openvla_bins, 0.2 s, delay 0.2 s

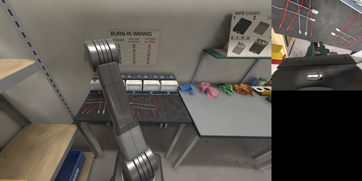R -209 -29 759, 16 94 31, 91 -26 32, 19. Base. Head 3 38. Camera 623, 0 -79 -62

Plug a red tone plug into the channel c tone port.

125 153 136 105 146 133 43 128 128 128 128 128
